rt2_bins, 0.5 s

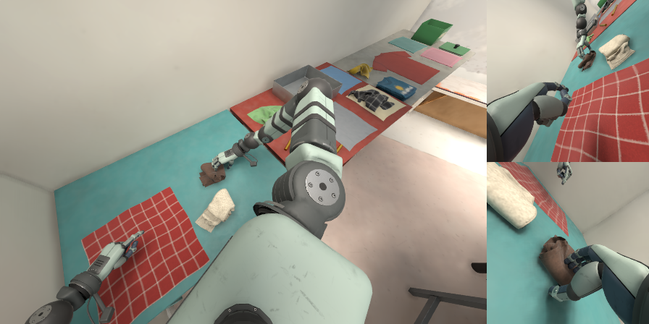R 409 -294 823, 19 24 -95, 54 79 30, 48, tips 13 9 105, 17 69 105, 3 69 105, -11 69 102. L 399 133 898, 15 -30 -94, -40 85 -33, 0, tips 27 -66 79, 24 -92 102, 5 -34 53, -8 -32 49. Base. Head -52 58. Camera 96 -55 1490, 32 -42 -85, -79 -62 0

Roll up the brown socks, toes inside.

0 130 132 128 145 118 127 151 128 133 128 128 123 128 128 123 128 128 122 128 128 128 128 128 128 128 255 128 128 128 128 128 128 128 128 128 128 128 128 128 128 128 128 128
